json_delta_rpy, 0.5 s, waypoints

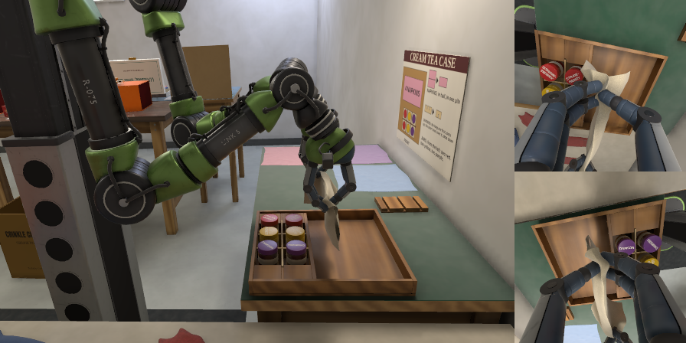R 483 -150 173, 0 0 -100, -100 8 0, 0, tips 0 -6 142, 12 7 144, -12 8 145. L 484 30 173, 0 0 -100, 100 8 0, 0, tips 0 6 141, 12 -6 144, -12 -5 145. Base. Camera 390 -791 487, -7 93 -35, 100 5 -5

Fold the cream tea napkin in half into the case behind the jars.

{"right": {"position": {"x": 25.3, "y": -0.5, "z": 0.1}, "thumb": {"thumb_x": 0.0, "thumb_y": 12.9, "thumb_z": -7.4}, "index": {"index_x": 0.0, "index_y": -10.9, "index_z": -5.1}, "middle": {"middle_x": 0.0, "middle_y": -11.8, "middle_z": -5.1}}, "left": {"position": {"x": 25.6, "y": -0.7, "z": -0.2}, "thumb": {"thumb_x": 0.0, "thumb_y": -12.3, "thumb_z": -6.2}, "index": {"index_x": 0.0, "index_y": 10.8, "index_z": -5.0}, "middle": {"middle_x": 0.0, "middle_y": 12.3, "middle_z": -5.7}}}
